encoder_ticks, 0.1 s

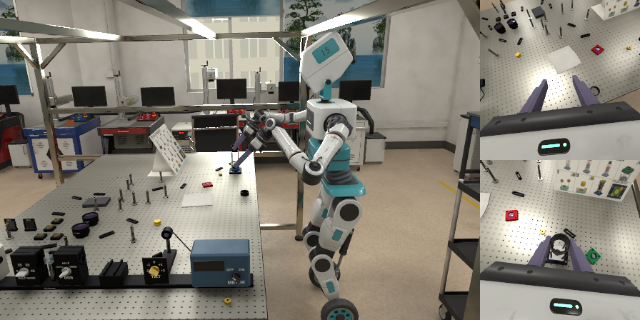R joints 47 64 -45 116 -131 72 44, 562 -325 169, 64 1 -76, 1 -100 0, 47. L joints 45 49 -31 127 -130 90 37, 524 216 233, 65 -17 -74, -25 -97 0, 65. Torso joints 376. Base. Camera 478 1824 741, 2 -96 -29, -100 -2 -2
2583,2776,1537,3366,557,2870,2552,47,2565,2607,1694,3493,571,3077,2468,65,376,0,0,2048

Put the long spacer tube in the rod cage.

2576,2781,1518,3363,543,2847,2563,43,2566,2607,1694,3493,571,3078,2468,65,376,0,0,2048
